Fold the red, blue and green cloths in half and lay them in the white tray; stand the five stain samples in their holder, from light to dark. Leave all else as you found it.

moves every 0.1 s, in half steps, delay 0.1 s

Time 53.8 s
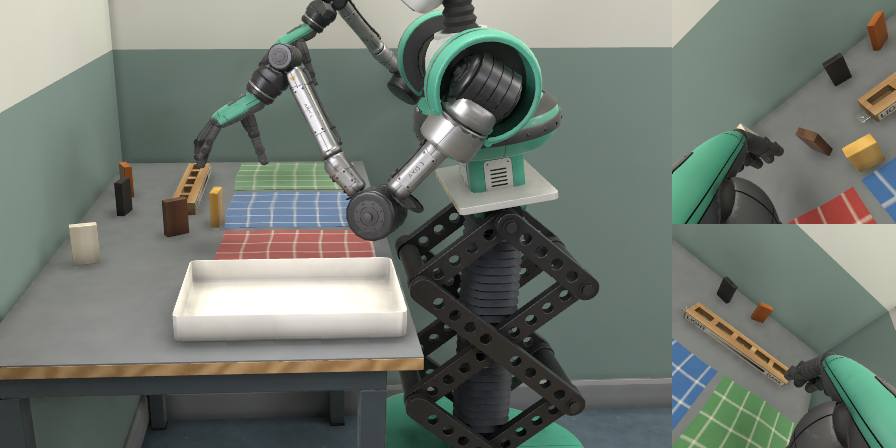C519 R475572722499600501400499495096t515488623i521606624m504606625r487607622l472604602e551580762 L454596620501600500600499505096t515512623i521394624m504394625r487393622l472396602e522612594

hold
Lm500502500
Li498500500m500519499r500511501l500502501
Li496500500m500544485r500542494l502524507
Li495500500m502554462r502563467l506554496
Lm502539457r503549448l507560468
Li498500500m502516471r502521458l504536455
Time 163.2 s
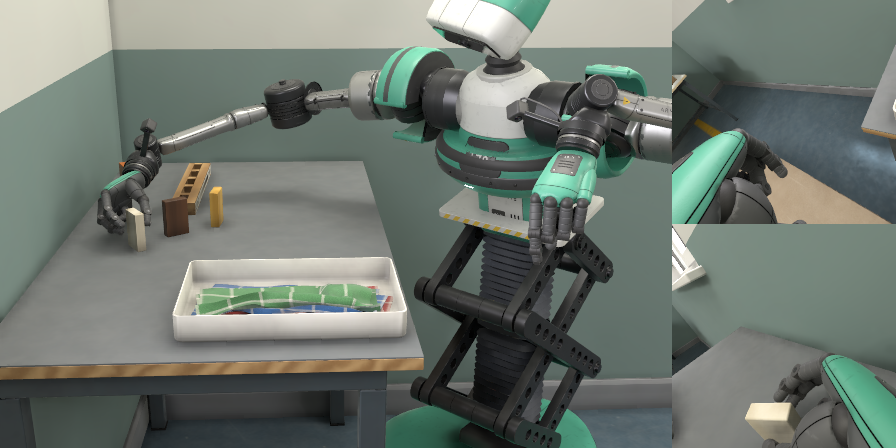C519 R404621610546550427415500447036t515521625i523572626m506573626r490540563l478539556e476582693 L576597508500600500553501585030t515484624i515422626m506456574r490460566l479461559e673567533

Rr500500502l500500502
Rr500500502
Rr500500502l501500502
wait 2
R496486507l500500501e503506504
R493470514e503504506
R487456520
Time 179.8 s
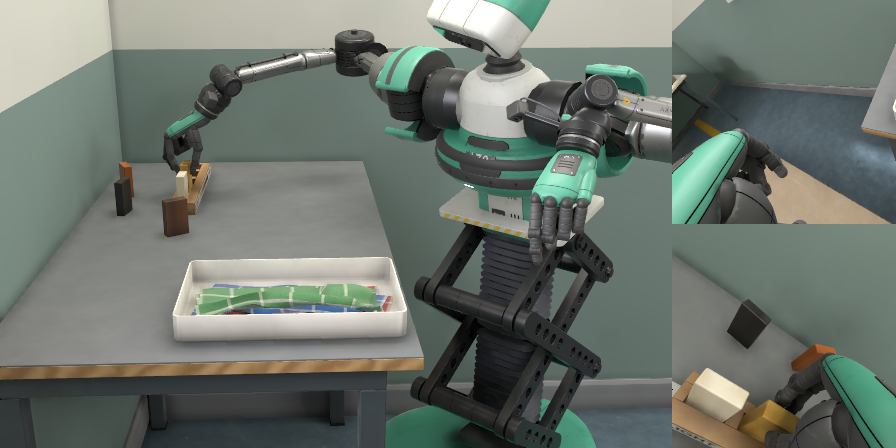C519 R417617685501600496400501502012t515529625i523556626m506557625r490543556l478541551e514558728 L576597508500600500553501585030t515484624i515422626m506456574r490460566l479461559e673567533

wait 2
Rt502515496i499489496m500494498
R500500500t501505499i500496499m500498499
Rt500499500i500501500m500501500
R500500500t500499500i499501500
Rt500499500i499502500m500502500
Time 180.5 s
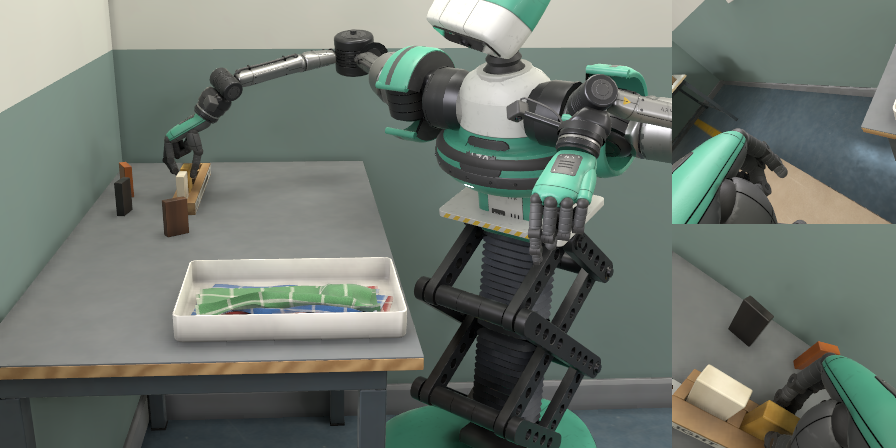C519 R417618685501600496400501502016t515527625i523558626m506559625r490543556l478541551e514558728 L576597508500600500553501585030t515484624i515422626m506456574r490460566l479461559e673567533

R500498500t500498500i499502500m500502500
R500494500t500495500i500507500m500507500r500499501l500499501
R500486500t500491499i500514499m500512500r500497503l501498503
R500472500t500491499i501515499m500513500r500498506l501498505
R496458503500498500500t500495500
R478450507500492500500t500499500i501504500r500500503e490508497
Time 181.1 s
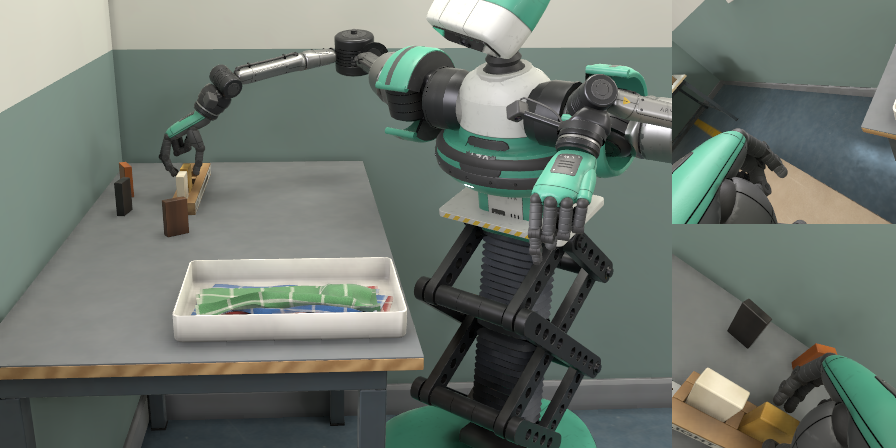C519 R417613685501600497400501502042t515517624i523575625m506574625r490540561l479539556e515557728 L576597508500600500553501585030t515484624i515422626m506456574r490460566l479461559e673567533

R460452513502486501500r500500502l500500502e475514492
R446468517502478501500r500500502
R442486517502472501500r500500502l500500502
R436498519502466501500r500500502
R434500520501464503500r500500502l501500502
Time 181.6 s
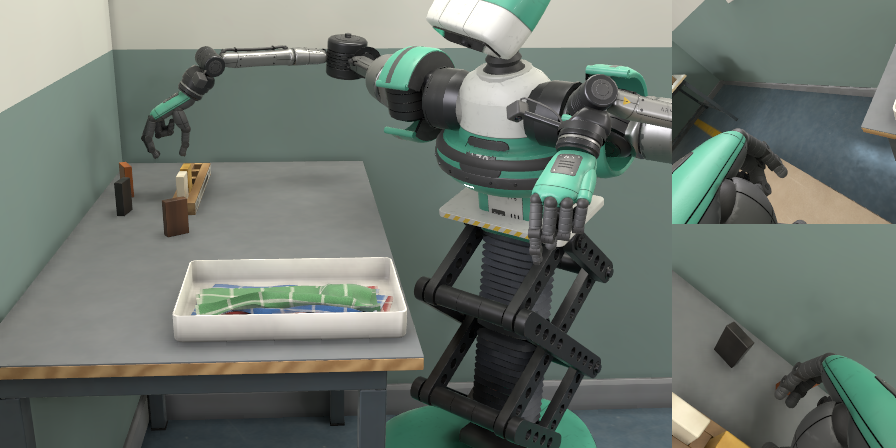C519 R406606689501600498401501485042t515518624i524576625m506575625r490540564l478539558e506561724 L576597508500600500553501585030t515484624i515422626m506456574r490460566l479461559e673567533

R434502522501462503500
R440502521504462502500
R441506519504468502500
R441512519504476502500
R448516518501484503500
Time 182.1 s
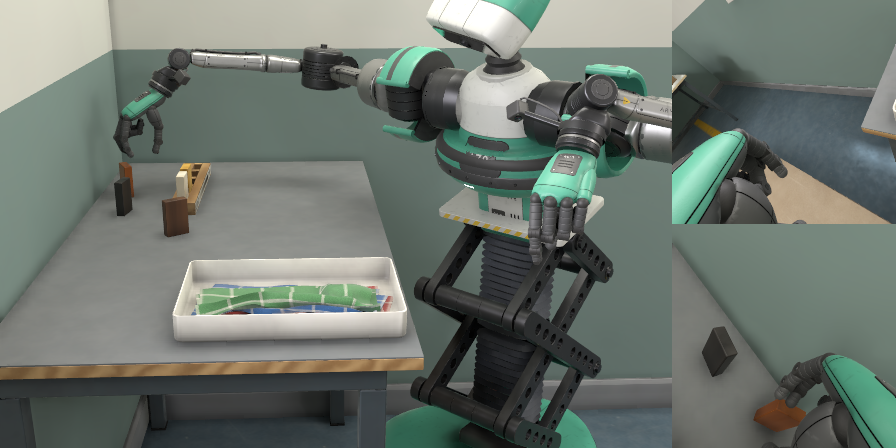C519 R389607694501600499410500455042t515518624i524576625m506575625r490540566l479539560e490567714 L576597508500600500553501585030t515484624i515422626m506456574r490460566l479461559e673567533

R459516515501488503500
R477510510
R491502504502498501500
hold
hold
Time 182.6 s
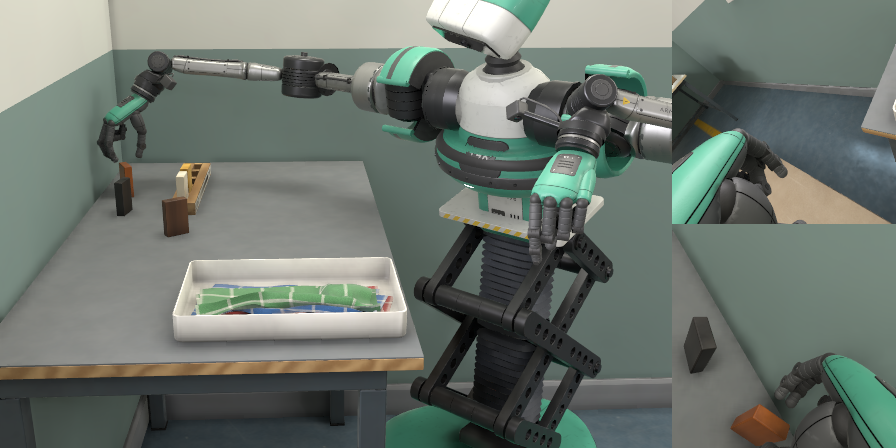C519 R382610697500600500414500449042t515518624i524576625m506575625r490540566l479539560e484568707 L576597508500600500553501585030t515484624i515422626m506456574r490460566l479461559e673567533

R493510501t500502500i500497500m500497500
R485522499t500505500i500495500m500495500
R488534498i500495500m500495500
R496538500t500504500i500495500m500495500
R499536502t500503500i500495500m500495500
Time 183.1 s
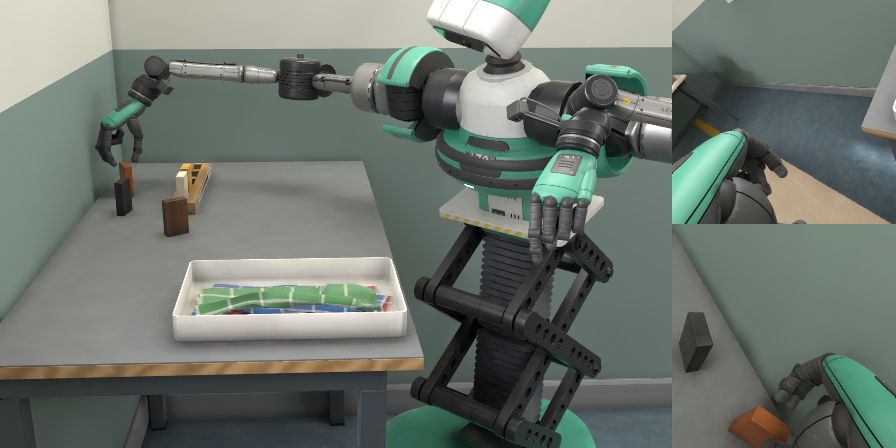C519 R380615696500600500414500449033t515522624i524570625m506570625r490540566l479539560e482570704 L576597508500600500553500585030t515484624i515422626m506456574r490460566l479461559e673567533

R501530503t500503500i500495500m500495500
R500518500t500504500i500495500m500495500
Rt500504500i500495500m500495500
Rt500504500i500495500m500495500
Rt500504500i500495500m500495500
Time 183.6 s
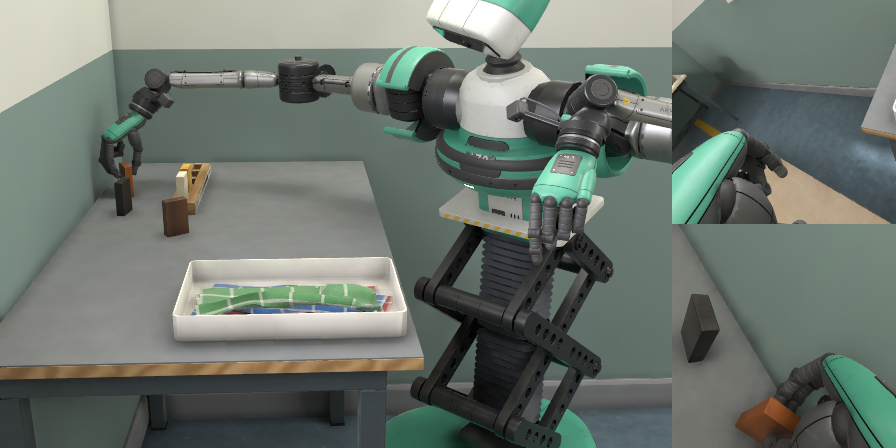C519 R380620697500600500414500449020t515527624i524562626m506562625r490540566l479539560e482570704 L576597508500600500553501585030t515484624i515422626m506456574r490460566l479461559e673567533

Rt500504500i500495500m500495500
Rt500499500i500494500m500499500
Rt501507498i499497498m500497498l500500499
Rt502516495i499495497m499494496r500500497l500500498
Rt502522493i498493497m499492496l501500497
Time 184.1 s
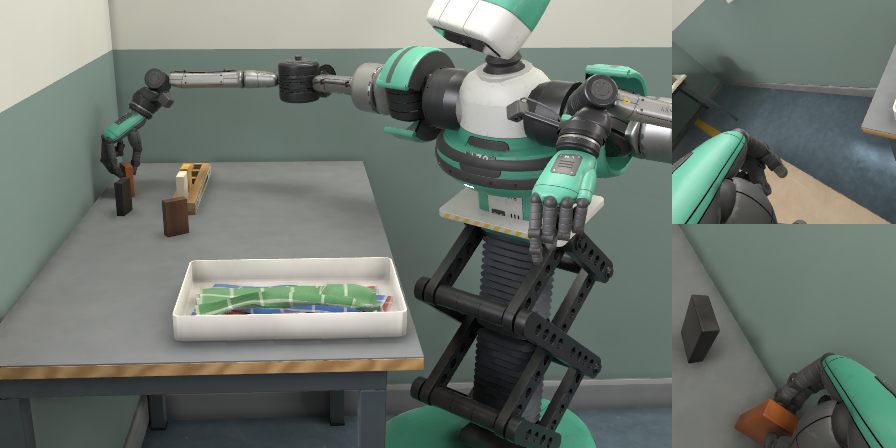C519 R380620697500600500414500449014t515528624i524558625m506558625r490540566l479539559e482570704 L576597508500600500553501585030t515484624i515422626m506456574r490460566l479461559e673567533

Ri498491497r500500497
R502496501m500491496r500500497l501501497
R503478499500502500500t501518494i499490496r500500497
R509460500r500500497l500500498
R525450504500506500500r500500497l500500498
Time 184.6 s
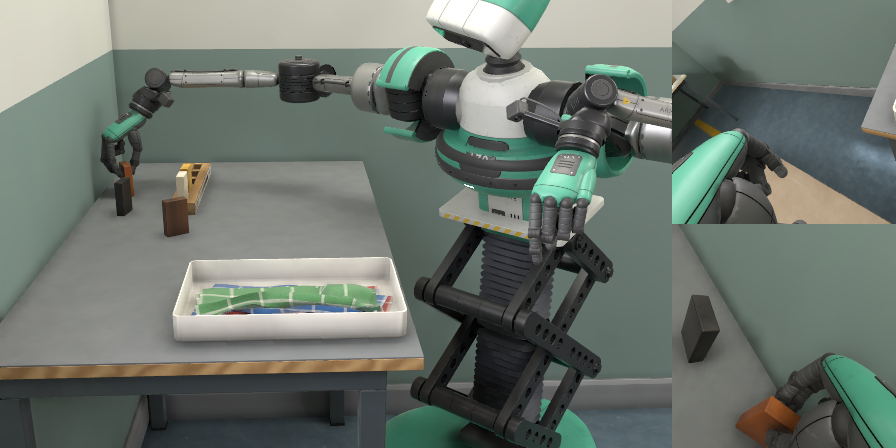C519 R380617696500600500413500450013t515530624i524558625m507558625r490540561l479540555e483569706 L576597508500600500553500585030t515484624i515422626m506456574r490460566l479461559e673567533

R547452509500512500500
R568464513500522500500t502519494i498491497r500501498l500501498e574480574
R585480515498532499500e591474577
R596492514498536499500e601470570
R604494513498536499500r499501499l500501499
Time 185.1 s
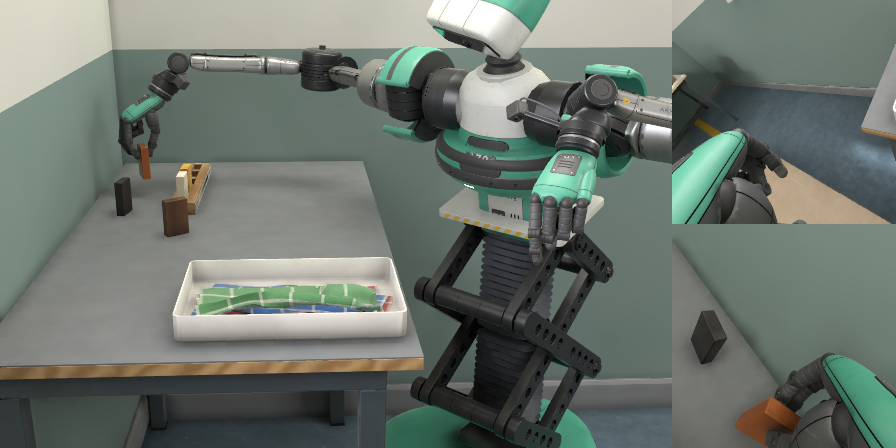C519 R395609699500600500406500466013t515530624i524558625m507558625r490541558l479540552e503563723 L576597508500600500553500585030t515484624i515422626m506456574r490460566l479461559e673567533

R591494511498534499500
R574496509499532497500
R554504505499522497500r500501499l500501499
R538510504499512497500
R521512504
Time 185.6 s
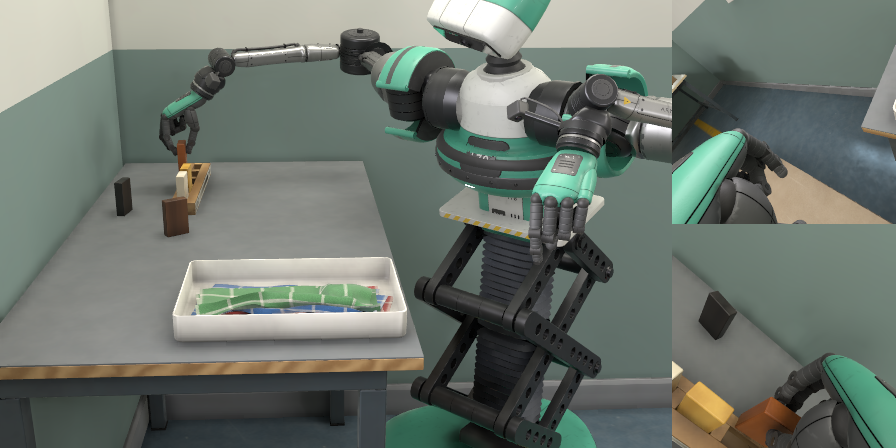C519 R415608702500600500400500491013t515530624i524558625m507558625r490542556l478542551e520556730 L576597508500600500553500585030t515484624i515422626m506456574r490460566l479461559e673567533

R506508501
hold
hold
R500500500
hold
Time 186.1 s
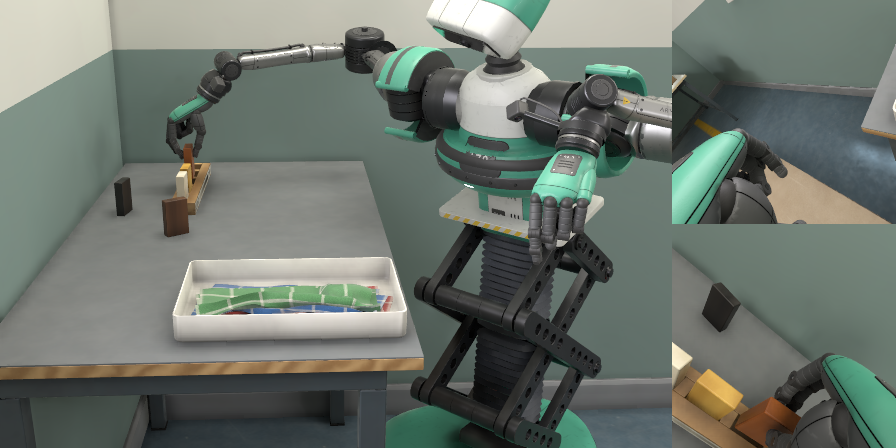C519 R416610702501600500400501492013t515530624i524558625m507558625r490542556l478542551e520556730 L576597508500600500553501585030t515484624i515422626m506456574r490460566l479461559e673567533

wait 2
R500506500499504502500
R502512501500506504500
R504512502
R502510501
R500512500500502500500
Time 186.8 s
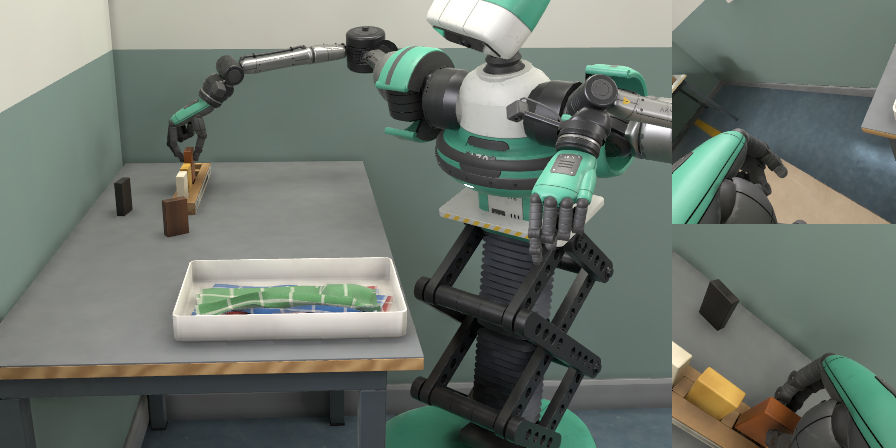C519 R417612702499600500400499494013t515530624i524558625m507558625r490542556l478542551e521556730 L576597508500600500553501585030t515484624i515422626m506456574r490460566l479461559e673567533

R500516500
R500518500
R500518500
R500516500
R502514501
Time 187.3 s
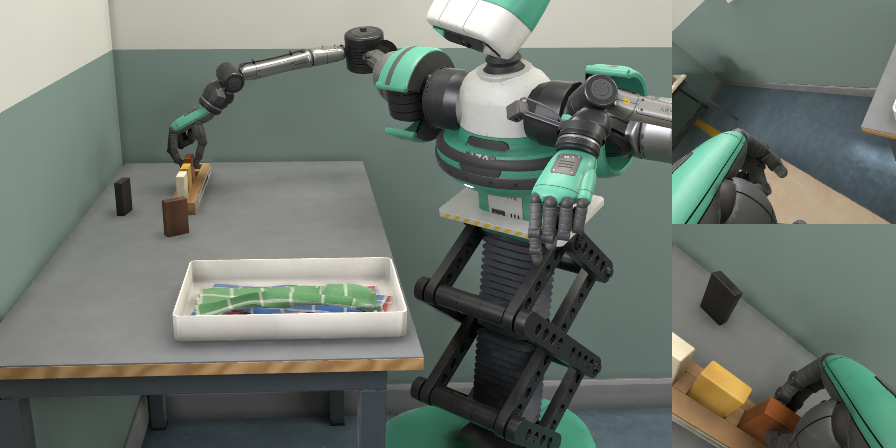C519 R416617702499600500400499495013t515530624i524558625m507558625r490542556l478542551e520556730 L576597508500600500553501585030t515484624i515422626m506456574r490460566l479461559e673567533

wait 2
R500500500
hold
Rt502514496i499493498m499494498r500501500
Rt500505499i499498499m500498499
R500498500t500499500i500501500m500501500r500499500
Rt500499500i500501500r500499500
Rt500498500i500502500m500502500
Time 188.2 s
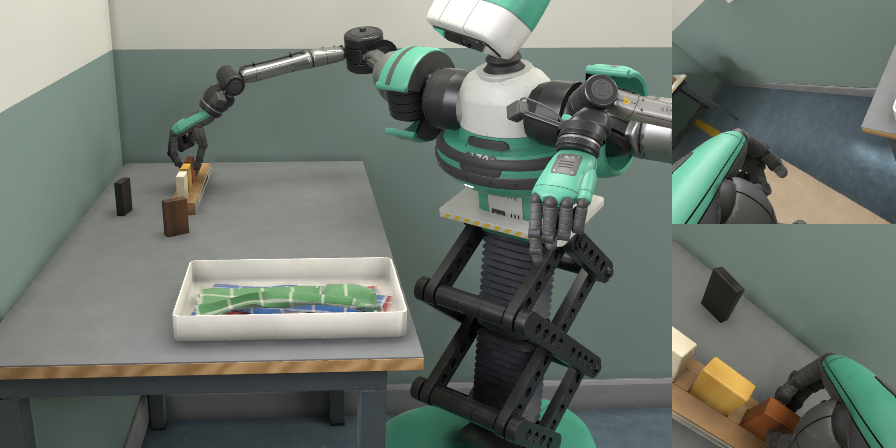C519 R416618702499600500400499495016t515528624i524560626m507560625r490542556l478542551e520556730 L576597508500600500553501585030t515484624i515422626m506456574r490460566l479461559e673567533

Rt500498500i500502500m500502500
R500498500t500495500i500507500m500507500r500500501l500499501
R500494500t500490500i500513500m500513500r500498503
R500486500i500512500m500512500r500499506l501498505
R500470500t500495500m500508500r500499504l501499503
R501458498500498500500t500499500i500503500l501499505
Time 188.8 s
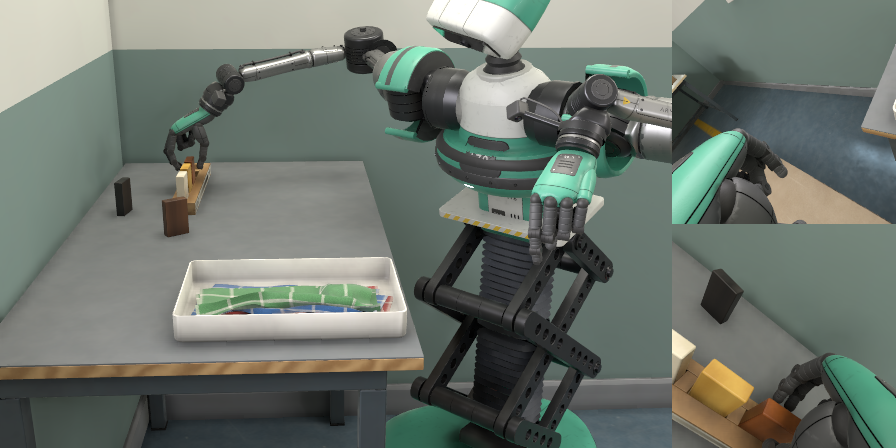C519 R416615702499600500400499495041t515518624i524574625m507574625r490540561l478540555e521556730 L576597508500600500553501585030t515484624i515422626m506456574r490460566l479461559e673567533

R502452492500492500500r500500502l500499504
R501458480500486500500r500500502l500499504
R502472461500476500500r500500502l500500502
R505486446500466500500r500500502
R504494444500466500500r500500502
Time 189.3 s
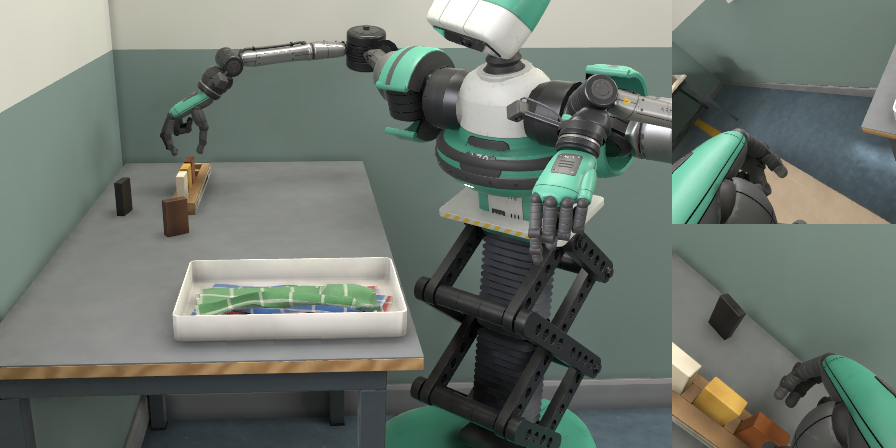C519 R417607696499600500402499483042t515518624i524575625m507575625r490540564l478539559e520556730 L576597508500600500553501585030t515484624i515422626m506456574r490460566l479461559e673567533

R504496448498470499500r500500502
R504498457498468499500
R504498466500464500500
R503500468500462500500e483526498
R504500466500460500500
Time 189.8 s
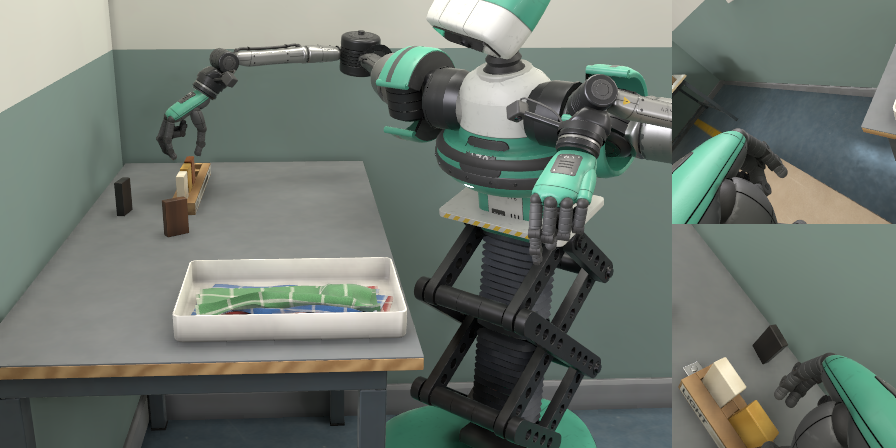C519 R418606685499600500411499454042t515518624i524575625m507575625r490540566l478539559e516560729 L576597508500600500553501585030t515484624i515422626m506456574r490460566l479461559e673567533

R504498462500460500500
R505500460500460500500
R504500457498460499500
R505500455501460498500
R505498455500460500500
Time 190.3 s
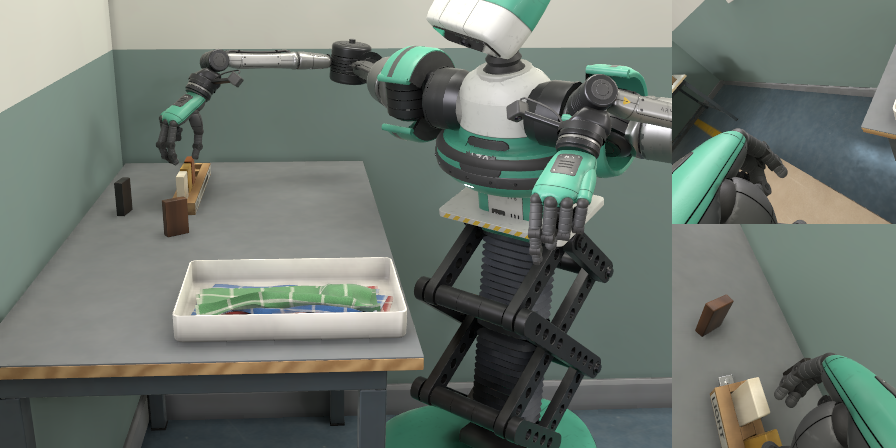C519 R419606675499600499433499426042t515518624i524575625m507575625r490540566l478539559e509564727 L576597508500600500553501585030t515484624i515422626m506456574r490460566l479461559e673567533

R505498455500460500500
R504500457500460500500
R502498456500460500500
R504498457501460498500
R505500455501460498500
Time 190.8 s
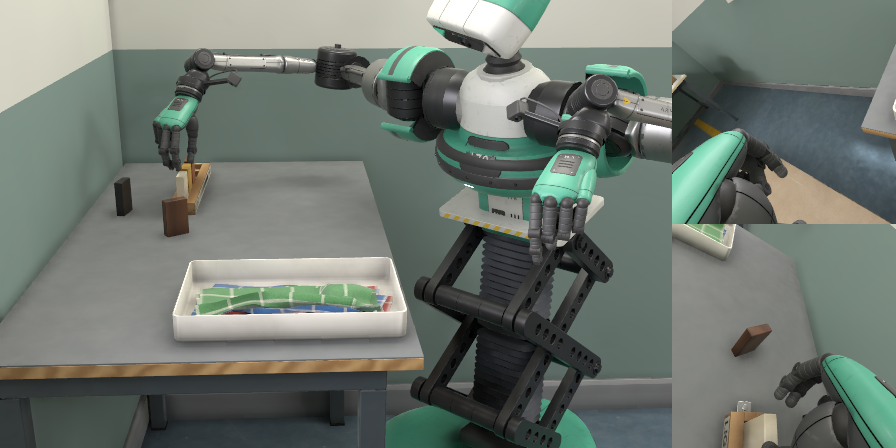C519 R420606664499600500463499407042t515518624i524575625m507575625r490540566l478539559e500566721 L576597508500600500553501585030t515484624i515422626m506456574r490460566l479461559e673567533

R505500455498460499500
R504500457498462499500
R505500460500462500500
R503500463500462500500
R503500468500460500500
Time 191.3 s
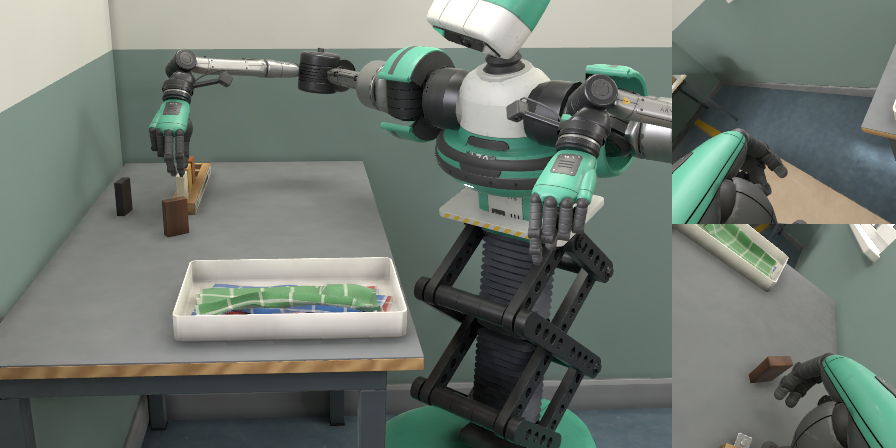C519 R421606652499600499501499400042t515518624i524575625m507575625r490540566l478539559e491568714 L576597508500600500553501585030t515484624i515422626m506456574r490460566l479461559e673567533

R504502471501460498500
R504504462501466498500
R505506451500470500500
R507510438500468500500
R508514432500464500500
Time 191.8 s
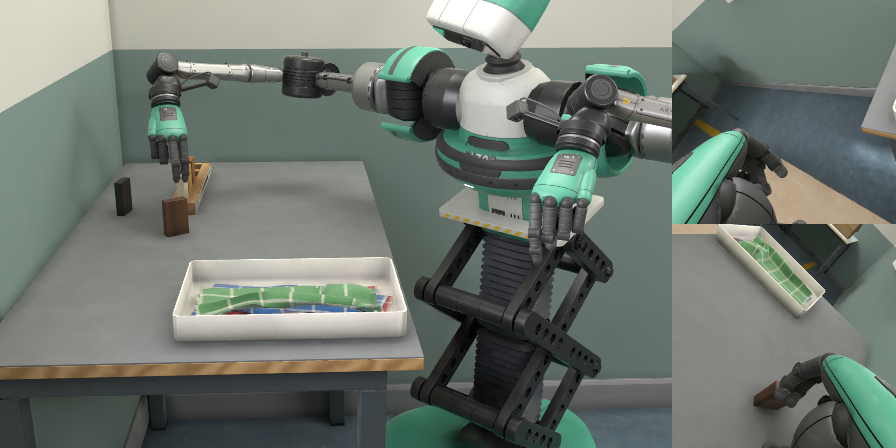C519 R423607641500600499531500405042t515518624i524575625m507575625r490540566l478539559e482569704 L576597508500600499553501585030t515484624i515422626m506456574r490460566l479461559e673567533

R507514438502466501500
R504512453502472501500
R502506474500484500500
hold
R500498500
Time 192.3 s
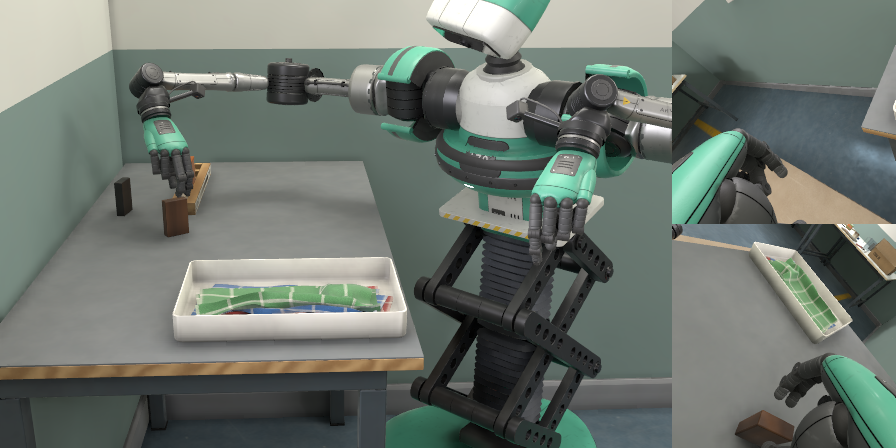C519 R423610630500600500550500413042t515518624i524575625m507575625r490540566l478539559e476570694 L576597508500600500553500585030t515484624i515422626m506456574r490460566l479461559e673567533

hold
R499500497500498500500t500502500i500497500m500497500
R493508492500492500500t500505500i500495500m500495500
R487518486500486500500i500495500m500495500
R488530489500488500500t500504500i500495500m500495500
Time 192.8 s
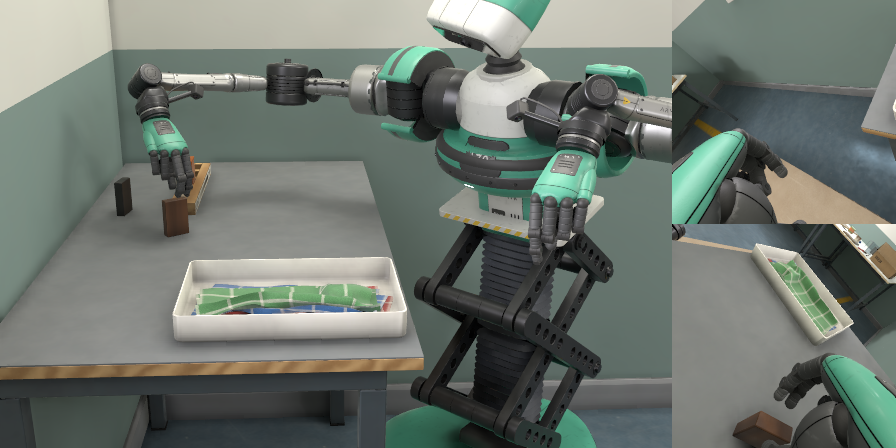C519 R423611629500600500553500415035t515521624i524571625m507572625r490540566l478539559e475571691 L576597508500600500553501585030t515484624i515422626m506456574r490460566l479461559e673567533

R492538494t500504500i500495500m500495500
R498538499i500495500m500495500
R500532500t500504500i500494500m500495500
R502518501t500504500i500494500m500495500
Rt500504500i500494500m500495500
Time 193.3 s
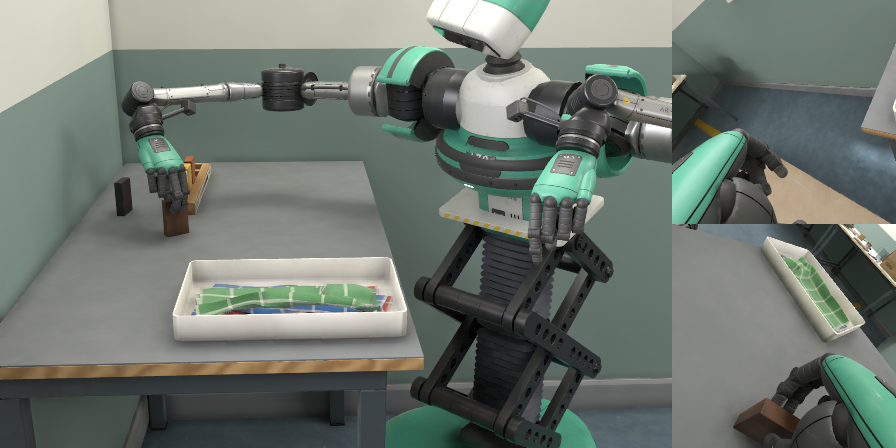C519 R421620628500600500556500417021t515527624i524563626m507564625r490540566l478539559e474573689 L576597508500600500553501585030t515484624i515422626m506456574r490460566l479461559e673567533

R500500500t500504500i500494500m500495500
Rt500504500i500494500m500495500
Rt500501499i499498499m500499499
Rt501509497i499496498m499497498r500500499
Rt502518495i498493497m499494497r500500497l501500497
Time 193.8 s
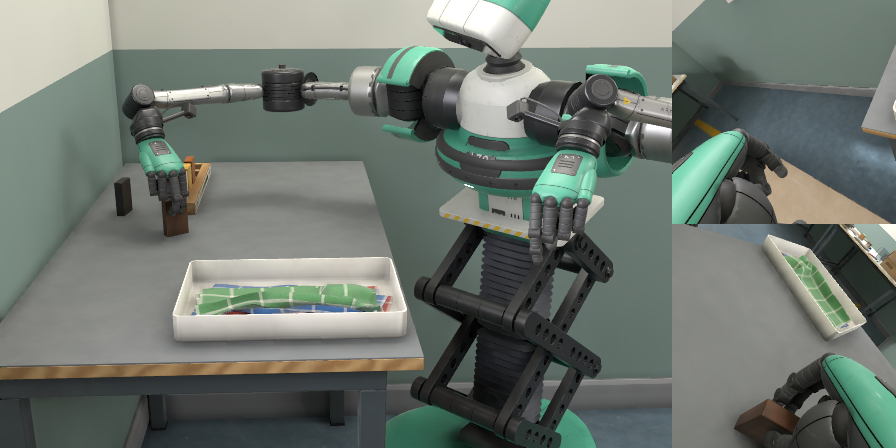C519 R421620628500600500556500417015t515528624i524558626m507559625r490540566l478539559e474573689 L576597508500600500553501585030t515484624i515422626m506456574r490460566l479461559e673567533

Rt502521493i498490496m499492496
Rr500500497
Rt502519494i498489496m500491496r500500497l501500498
R502496501r500500497l500500498
R501478503r500500497l500500498
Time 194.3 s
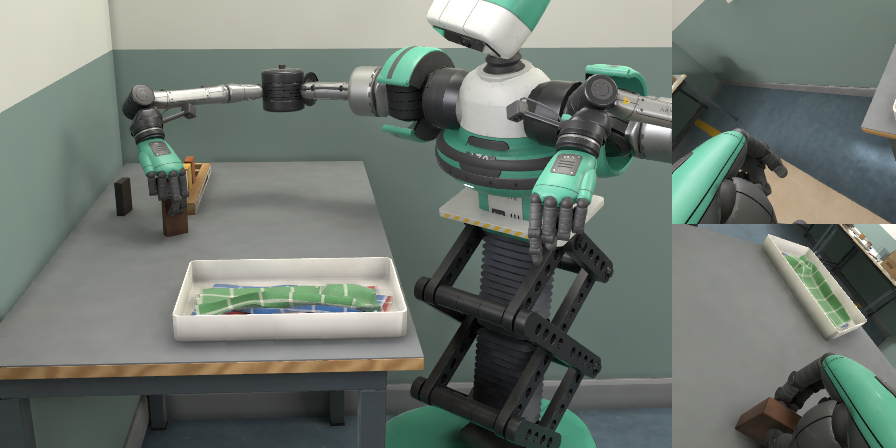C519 R421620628500600500556500417013t515531624i524558625m506559625r490540561l479539555e474573689 L576597508500600500553501585030t515484624i515422626m506456574r490460566l479461559e673567533

R499456506500504500500r500500497l500500498
R497428519500510500500
R498410530500516500500r500501498l500501498
R498414544500516500500
R497434548500516500500
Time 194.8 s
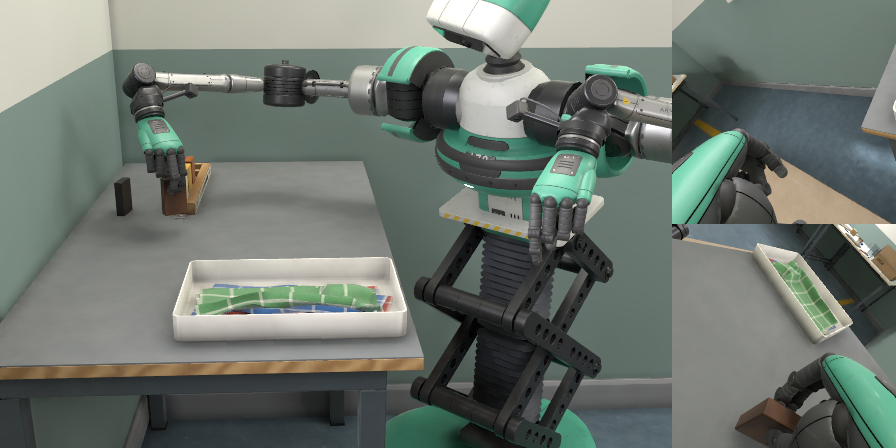C519 R421605633500600500549500413013t515531624i524558625m507559625r490540558l479540552e476570693 L576597508500600500553500585030t515484624i515422626m506456574r490460566l479461559e673567533

R498460544500522500500r499501499l500501499
R499478538500530500500
R497490541500536500500
R497492550498538499500r500502499
R496494559498540499500
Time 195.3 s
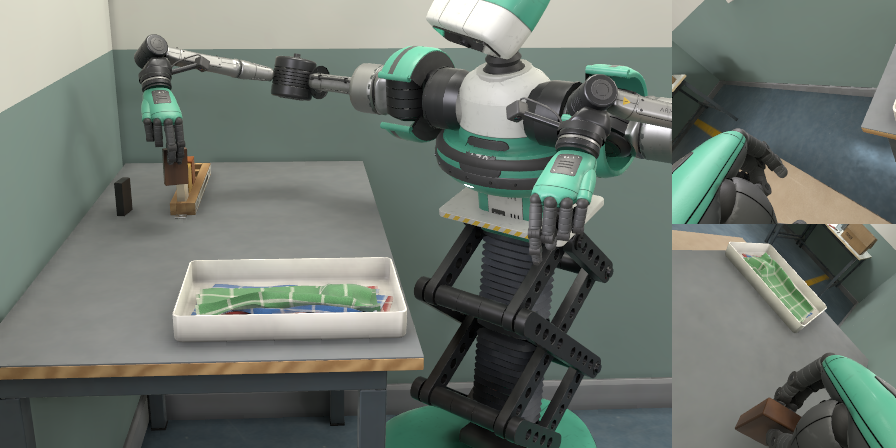C519 R420597644500600500527500404013t515531624i524558625m507559625r490541557l478541551e482568704 L576597508500600500553500585030t515484624i515422626m506456574r490460566l479461559e673567533

R496496563500540500500e539500552
R496496563500540500500e540506548
R495496563500540500500e541504542
R495494563499540502500e544500541
R496496563500540500500
